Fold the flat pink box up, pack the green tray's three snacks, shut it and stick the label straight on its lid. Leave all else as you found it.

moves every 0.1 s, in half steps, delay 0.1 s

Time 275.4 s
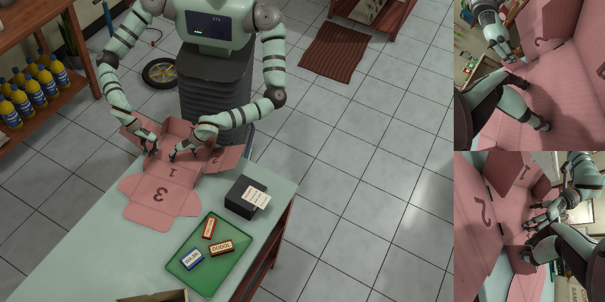C554 R430833490496590457599500490002t514529605i518544605m507543605e383794577 L462842493500600497598501521081t513508604i518414605m504413605e549796532

R493494485521514494500t500495500i500509500m501508500
R492494481526518494500t499492500i500511500m499510500
R492494481525520495500t499495500m498509500
R492494481525520495500t499498500m498506500
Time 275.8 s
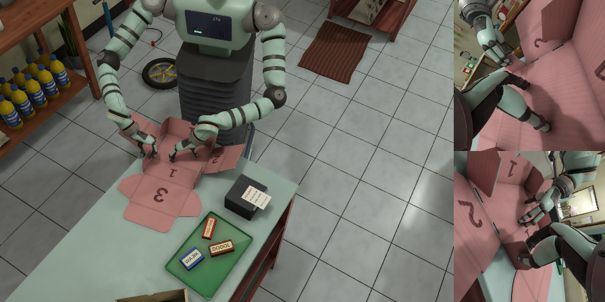C554 R428832486495596474597498477018t514523605i518553605m506552605e387789571 L462842493500600497598501521081t513508604i518414605m504413605e549796532

R489494480526518494500t499501500m498503500
R492494481523518494500m498502500
R493494482522518495500
R495496491513510497500m499500500
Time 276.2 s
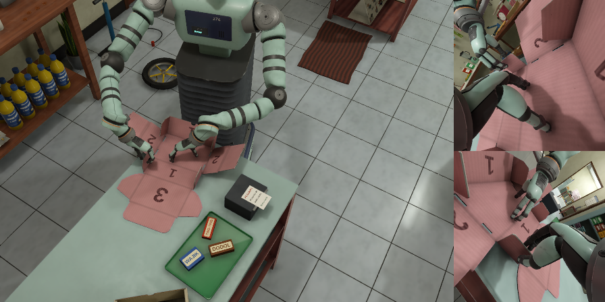C554 R425832482498600494593500463019t513523605i518555605m504556605e394784563 L462842493500600497598501521081t513508604i518414605m504413605e549796532

hold
R500496503
hold
hold
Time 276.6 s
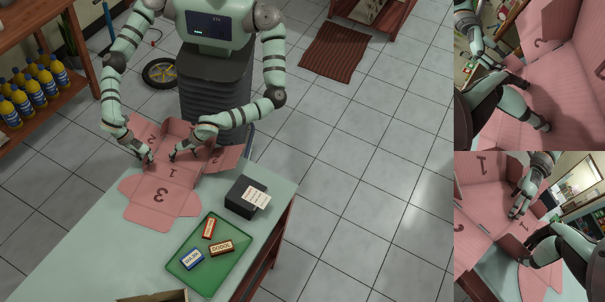C554 R425832482498600495593500463019t513523605i518555605m504555605e394783563 L462842493500600497598501521081t513508604i518414605m504413605e549796532

hold
R501496504
R501496507
R502496506
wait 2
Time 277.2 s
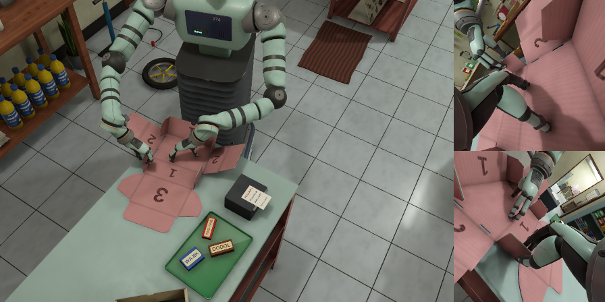C554 R425831482498600495593500463019t513523605i518555605m504555605e394783563 L462842493500600497598501521081t513508604i518414605m504413605e549796532

hold
R500502503500504500500 L508498501500506500500
R500508503500508500500t500503500i500497500m500498500 L513498500500510500500
R501506502500508500500t500505500i500495500m500495500 L508504501
R503502503t500505500i500495500 L504510502
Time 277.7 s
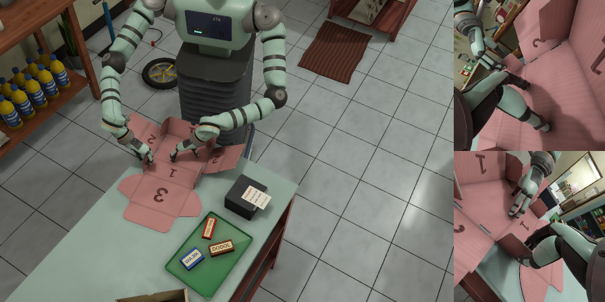C554 R425833482498600495591500459017t513525605i518554605m504554605e393784564 L464842492500600497599501517081t513508604i518414605m504413605e550796532

R503500503t500505500i500495500m500495500 L503514503m500499500
Rt500505500i500495500m500495500 L501518502
Rt500505500i500494500m500495500 L501518502
Rt500505500i500494500m500495500 Lm500499501
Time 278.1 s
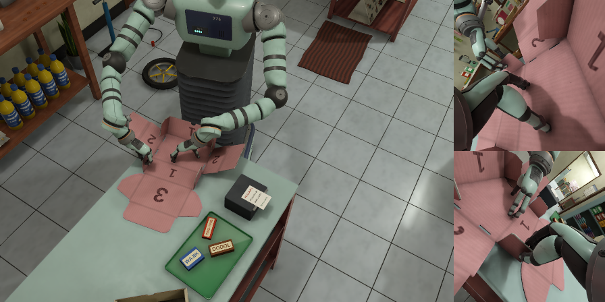C554 R426833483498600495591500458005t513531605i518548606m504548605e394785564 L463843492498600496599502517081t513509604i518414605m503413604e550797533

Rt500505500i500494500m500495500 Li500498499
R500498500t500505498i500496498m500499499
R501492504t501515493i499491495m500496497
R505488509t503525487i498486492m500493495 Lm500499502
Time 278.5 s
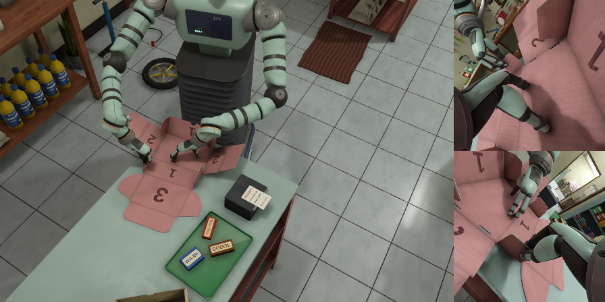C554 R426833483498600495591500458000t513532605i518543606m504545605e393785564 L463843492498600496599502517081t513509604i518415605m504413604e550797533

R507484512t503527486i498485491 Li500496499m500498502
R507482512498500501500i498484491m501492496 L504518502t500498501
R506484513
R507482515498500501500t504525488 Li500499500
